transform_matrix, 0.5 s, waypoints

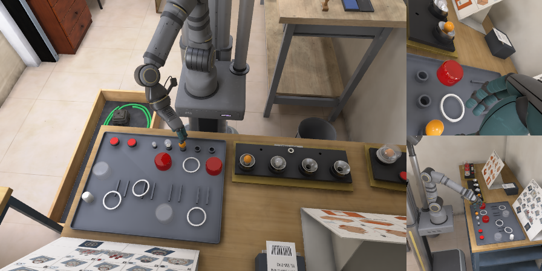R 386 -41 989, 0 1 -100, 75 66 1, 35, tips 12 15 105, 20 63 105, 5 63 105. Base. Camera 871 110 1735, -55 -8 -83, -10 99 -3
matrix: -0.659 0.753 0.002 0.386 0.753 0.658 0.007 -0.041 0.004 0.006 -1.000 0.989; gripper: 0.035; thumb: 0.012 0.015 0.105; index: 0.020 0.063 0.105; middle: 0.005 0.063 0.105
base: 0.000 0.000 0.000

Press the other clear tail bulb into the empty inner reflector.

matrix: -0.645 0.764 -0.004 0.379 0.764 0.645 0.003 -0.085 0.005 -0.001 -1.000 0.953; thumb: 0.013 0.016 0.105
